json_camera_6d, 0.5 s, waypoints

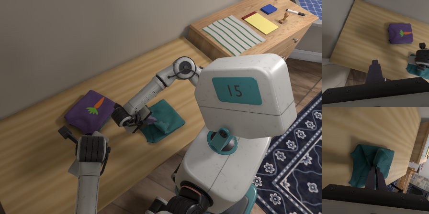R -37 66 1147, 44 11 89, 64 -73 -23, 6. L -245 179 798, -32 31 90, 45 -78 43, 0. Base. Camera 1027, 10 -57 -81
{"right": {"position": [-0.037, 0.066, 1.147], "rotation": [-0.629, -0.672, 0.392, 0.642, -0.733, -0.225], "gripper": 0.006}, "left": {"position": [-0.245, 0.179, 0.798], "rotation": [-0.835, -0.539, -0.110, 0.449, -0.783, 0.430], "gripper": 0.000}, "base": [0.000, 0.000, 0.000]}

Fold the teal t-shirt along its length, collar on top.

{"right": {"position": [-0.040, 0.068, 1.146], "rotation": [-0.627, -0.671, 0.395, 0.640, -0.733, -0.230], "gripper": 0.022}, "left": {"position": [-0.245, 0.179, 0.798], "rotation": [-0.835, -0.539, -0.110, 0.449, -0.783, 0.430], "gripper": 0.000}, "base": [0.000, 0.000, 0.000]}
